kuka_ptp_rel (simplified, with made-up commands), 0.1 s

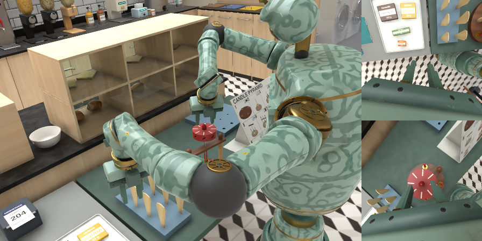R joints 114 14 -105 120 -125 119 -52, 357 -89 293, 17 -38 -91, -92 -40 -1, 44. L joints 114 66 -108 106 127 -97 19, 462 343 295, 9 -8 -99, -75 -66 -1, 30. Torso joints 372. Base. Camera 129 901 853, 27 -84 -48, -96 -27 -7

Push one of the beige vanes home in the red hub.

R: PTP_REL {A1 -0.70, A2 2.18, A3 1.60, A4 0.70, A5 0.77, A6 -1.22, A7 -0.30}
L: PTP_REL {A1 -1.38, A2 -2.14, A3 -0.16, A4 2.05, A5 -3.47, A6 3.16, A7 5.47}
